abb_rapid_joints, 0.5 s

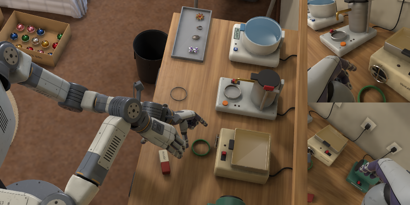R joints 93 6 -79 79 -124 90 -110, 621 71 316, 0 0 -100, 100 0 0, 96, tips 15 -12 123, 21 106 124, 4 106 125, -13 107 122, -28 104 102. L joints 30 13 -15 81 -9 -65 88, 722 261 69, 52 -30 -80, -50 -87 0, 72, tips 15 12 123, 15 -105 124, 6 -43 74, -10 -40 66, -22 -39 59. Torso joints 741. Base. Camera 704 -595 1587, -9 54 -84, 99 17 0
T_ROB_R: MoveAbsJ [93.2,5.7,-78.9,79.0,-124.3,89.9,-110.0], vmax, fine, tool0;
T_ROB_R: g_MoveTo 96.0;
T_ROB_R: Set_thumb [14.9,-12.0,123.1];
T_ROB_R: Set_index [21.1,105.6,124.2];
T_ROB_R: Set_middle [3.9,106.3,125.3];
T_ROB_R: Set_ring [-12.6,106.7,121.6];
T_ROB_R: Set_little [-28.2,104.4,102.2];
T_ROB_L: MoveAbsJ [29.8,13.0,-14.6,80.6,-8.9,-64.6,87.7], vmax, fine, tool0;
T_ROB_L: g_MoveTo 71.7;
T_ROB_L: Set_thumb [15.4,12.4,122.9];
T_ROB_L: Set_index [14.9,-105.4,123.7];
T_ROB_L: Set_middle [6.3,-43.3,74.1];
T_ROB_L: Set_ring [-9.9,-40.1,66.0];
T_ROB_L: Set_little [-21.7,-38.9,59.5];
Set_torso [741.1];
Set_base [0.0,0.0,0.0];

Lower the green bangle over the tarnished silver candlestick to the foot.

T_ROB_L: MoveAbsJ [29.8,13.6,-15.7,80.3,-8.9,-64.5,89.0], vmax, fine, tool0;
T_ROB_L: g_MoveTo 71.8;
T_ROB_L: Set_thumb [15.4,12.3,123.0];
T_ROB_L: Set_index [15.8,-105.6,123.3];
T_ROB_L: Set_middle [6.3,-43.3,74.2];
T_ROB_L: Set_ring [-10.1,-40.1,65.4];
T_ROB_L: Set_little [-21.5,-38.8,59.6];
Set_base [0.1,0.0,0.0];
